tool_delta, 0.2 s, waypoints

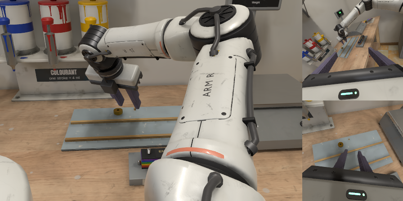R -60 366 728, 20 81 55, 94 -1 -34, 42. L -322 179 324, 68 38 63, 55 30 -78, 128. Camera 458, 0 44 90, 100 -1 0

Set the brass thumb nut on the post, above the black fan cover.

R514480512511501486500 L500500500
